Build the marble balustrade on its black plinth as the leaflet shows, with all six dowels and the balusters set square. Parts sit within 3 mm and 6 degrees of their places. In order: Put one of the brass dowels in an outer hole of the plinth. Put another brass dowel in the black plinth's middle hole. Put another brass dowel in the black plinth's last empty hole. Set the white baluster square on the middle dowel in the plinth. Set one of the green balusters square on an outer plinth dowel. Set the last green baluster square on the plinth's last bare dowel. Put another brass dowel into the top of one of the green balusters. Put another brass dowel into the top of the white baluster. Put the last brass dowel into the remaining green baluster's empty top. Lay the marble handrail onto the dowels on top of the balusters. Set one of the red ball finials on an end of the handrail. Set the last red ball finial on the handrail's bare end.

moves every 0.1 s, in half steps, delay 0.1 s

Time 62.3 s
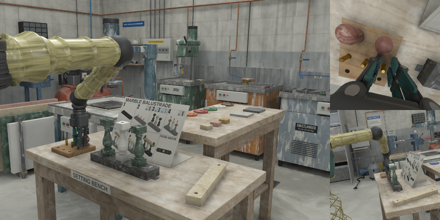C510 R391612624500600500577500437014e454499538

R500502500
hold
hold
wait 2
R500476500
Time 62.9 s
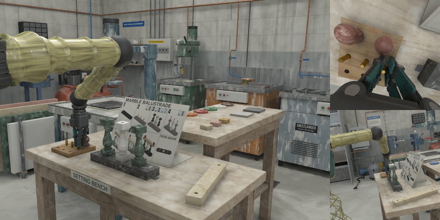C510 R391613625500600500577500437011e454499538

R501450497e507468495
R507422495e518454486
R515410489e525444478
R525404482e533438470
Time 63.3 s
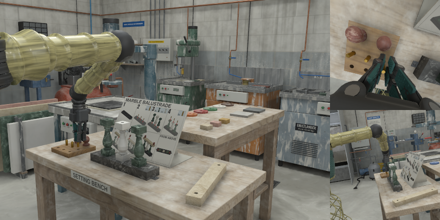C510 R392600624500600500577500437011e458489535

R530404478e534438468
R535406476e538440461
R540410471e540446458
R545414467e543446453
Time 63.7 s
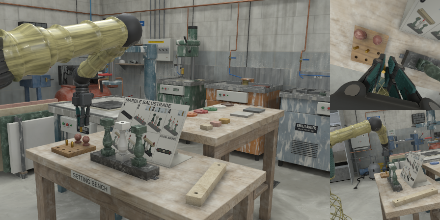C510 R399580619500600500578500437011e466476526

R548416466e543448448
R554420463e544452446
R558426459e547460442
R565438454e550464436
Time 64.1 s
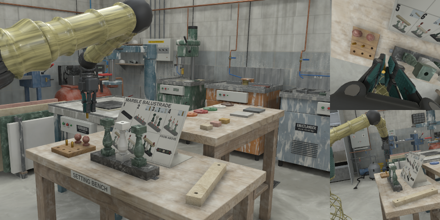C510 R412560610500600500577500437011e476465514

R572452451e552472433
R579470447e554480430
R579492446e553494433
R564516456e543506448
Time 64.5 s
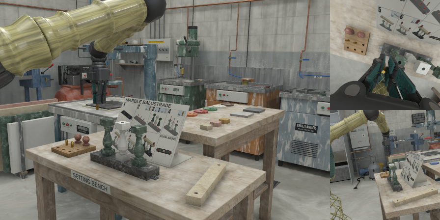C510 R428553598500600500577500437011e488461499

R544532470e528514470
R520530487
R505520498
R498510501
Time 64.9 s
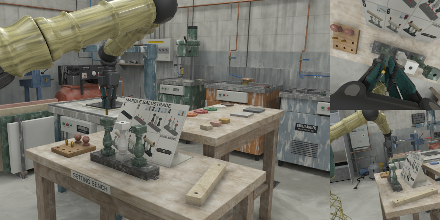C510 R434559594500600500577500437011e492463495

hold
hold
R499508498
R499516498
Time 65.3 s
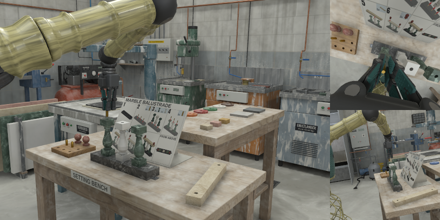C510 R434560594500600500577500437011e492463495

R499520498
R500520500
R500526500e504518505
R500532500e503522507
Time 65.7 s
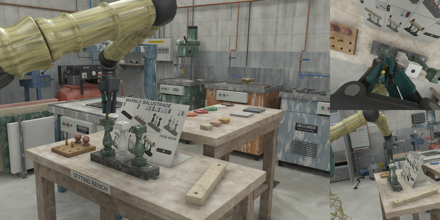C510 R434564594500600500577500437011e492466496

R500540500e503522507
R500542500
R499534498
hold
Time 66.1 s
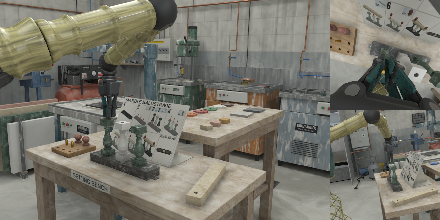C510 R434569594500600500577500437011e492468498

hold
hold
R501508497
R501502497500500500511
R499500498
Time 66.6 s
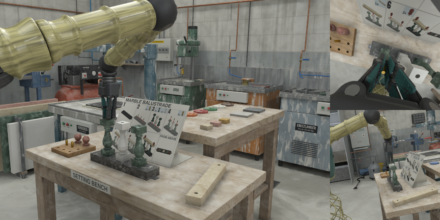C510 R434569594500600500577500437011e492468497

hold
hold
R500496500
R500474500
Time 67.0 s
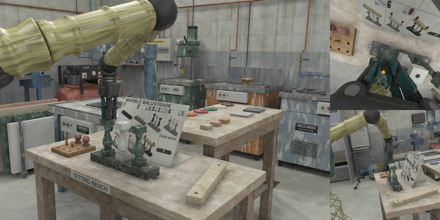C510 R434569594500600500577500437022e492468497

R497452503e497480493
R477442517e484478509
R452448534500500500503e468480532
R431468552e452488554
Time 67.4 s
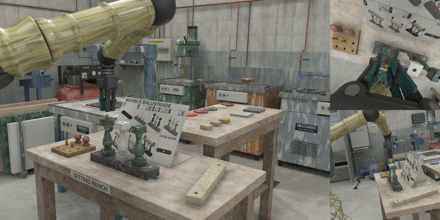C510 R429558598500600500577500437023e489463499

R419492560e442500567
R419516560e440514572
R422532556e440526572
R423546554e439534571
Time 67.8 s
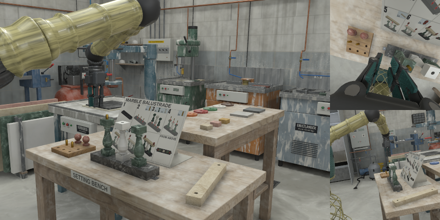C510 R412560610500600499577500437025e476465515

R427556552e440538566
R430562550502500499500e442542561
R435566546e441546559
R439572545e443552554
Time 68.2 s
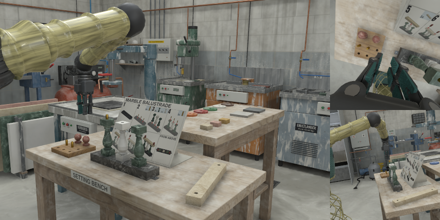C510 R397573621500600499577499437025e462475529

R442576543e445556548
R445580540e445556544
R450582535e444560542
R461578526e458556529
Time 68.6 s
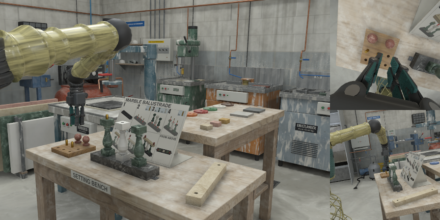C510 R384590630500600499577499437025e449487539

R477566517e473546518
R492544508
R498526501
R500510500
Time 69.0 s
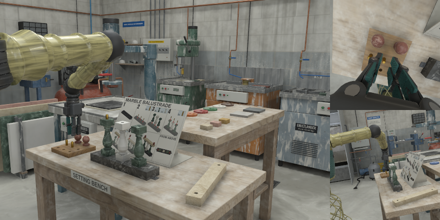C510 R381601632500600500577500437025e445494542

R500504500
hold
hold
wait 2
R500516500
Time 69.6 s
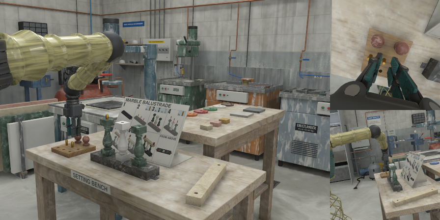C510 R381601632500600500577500437025e445495542

R500534500
R499542498
R500540500e497530503
R500532500
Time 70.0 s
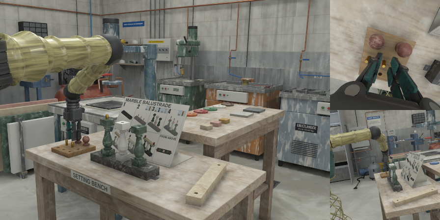C510 R381609632500600500577500437025e444500543

R500522500
R500510500
R499506498500500500475
R499504498
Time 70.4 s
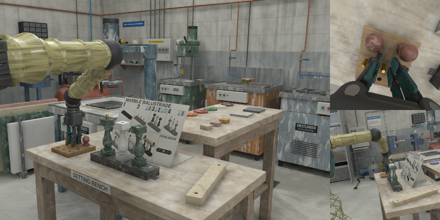C510 R381612632500600500577500437025e444502543

hold
R500502500
hold
hold
R500476500
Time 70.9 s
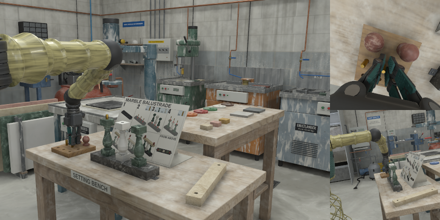C510 R381613632500600500577500437011e443502543

R503446497e512462493
R515418485e531446482
R527408473e546436471
R540408462e554430463
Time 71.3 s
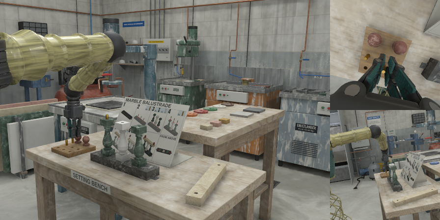C510 R384597629500600501577500437011e450491539

R549412457e559434456
R555416452e563438450
R558420448e562440446
R561426445e562446442
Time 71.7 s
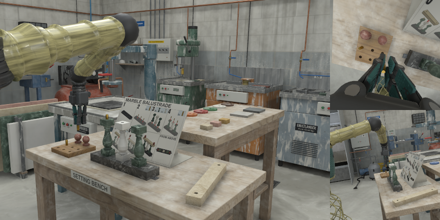C510 R396579619500600501577501437011e463477529

R563428444e560448438
R567432444e560452434
R569434443e559456430
R573440442e559462426
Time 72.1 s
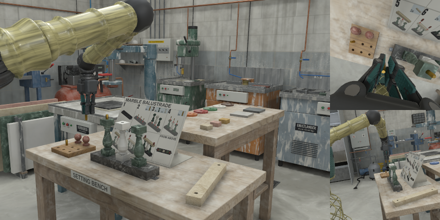C510 R410564607500600501577500437011e476466514

R577444442e558466424
R579452441e557472420
R583460439e556478418
R588468441e555486417
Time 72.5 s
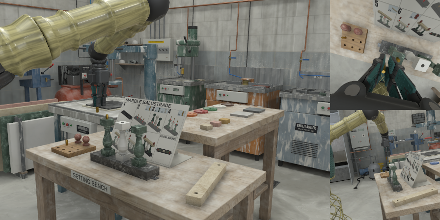C510 R427554594500600501577500437011e489459496

R590478442e553494417
R591494444e549502419
R588508448e546510425
R571528458e535516445
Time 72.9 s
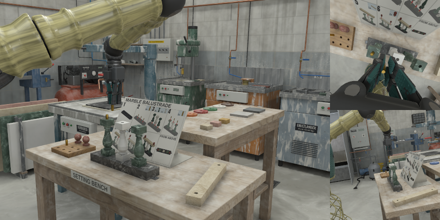C510 R447552582500600500577500437011e500460479

R549540472e525522467
R523538488
R505526498
R498510501
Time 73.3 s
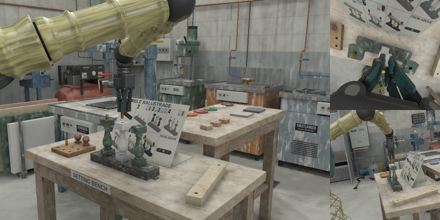C510 R454560578500600500577500437011e503464475

hold
hold
R500500500
hold
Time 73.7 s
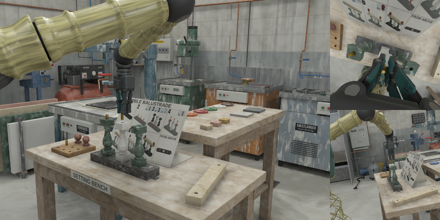C510 R454560578500600500577500437011e503464475

hold
hold
R498500501
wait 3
R501506502
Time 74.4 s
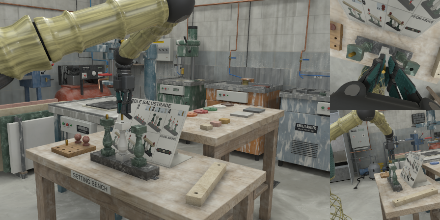C510 R454560578500600500577500437011e503464475

R501516502
R501520502
R500522500
R499524498
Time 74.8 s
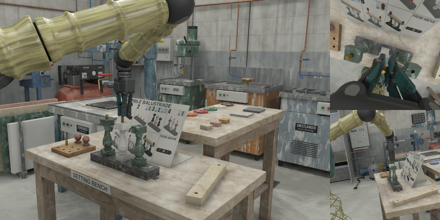C510 R454564579500600500577500437011e503465476

R499532498e506520504
R500544500
R500548500
R500538500
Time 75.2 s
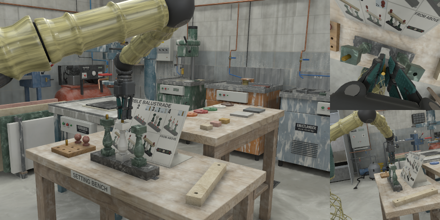C510 R454568579500600500577500437012e504467478

hold
hold
hold
R499508498
R499502498500500500510
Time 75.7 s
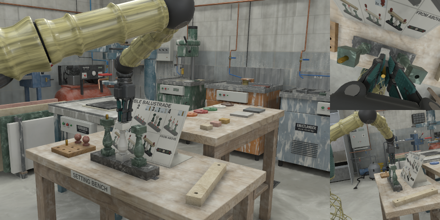C510 R454569579500600500577500437011e504468478

R499502498500500500508
hold
R498498501
R498494501
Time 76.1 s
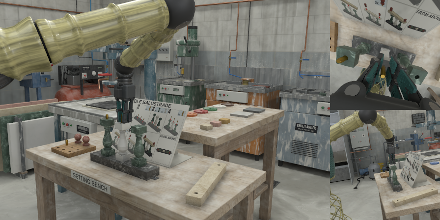C510 R454569579500600500577500437019e504468478

R498478501
R500460500e500486489
R500454500e501486487
R498460501e500486489
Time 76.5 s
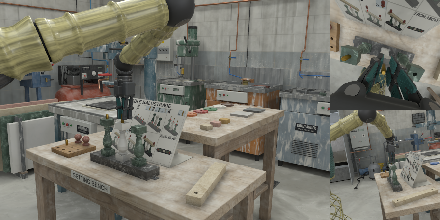C510 R454562579500600500577500437019e504465476

R498478501
hold
R500500500
R500500500500500500481
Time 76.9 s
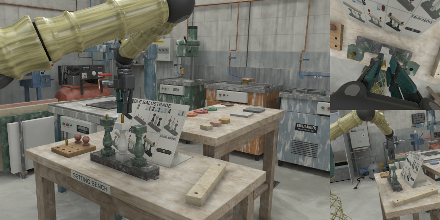C510 R454559579500600500577500437019e503464475

hold
hold
hold
hold
